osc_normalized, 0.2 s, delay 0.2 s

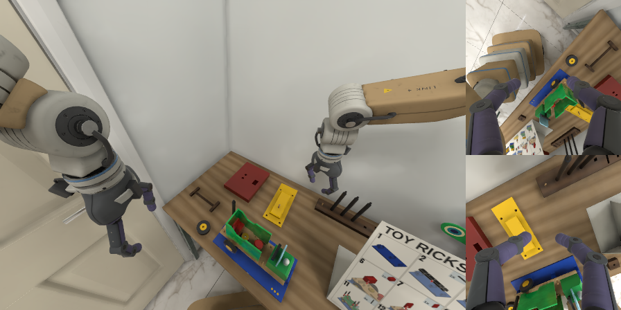R 403 -350 977, 5 -20 -98, -95 -30 1, 33, tips 0 -25 146, 0 25 146. L 269 151 1096, 0 -1 -100, 100 -8 1, 65, tips 0 42 146, 0 -40 147. Base. Head -7 41. Camera 103 -12 1412, 75 -9 -66, -12 -99 0

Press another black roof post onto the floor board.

[0.005, -0.258, -0.106, 0.003, -0.013, -0.065, 0.48, 0.000, 0.000, 0.000, 0.000, 0.000, 0.000, 0.000, 0.000, 0.000, 0.000, 0.000, 0.000, -0.04, 0.000, 0.000, 0.000, 0.000, 0.000, 0.000, 0.000, 0.000, 0.000, 0.000, 0.000]
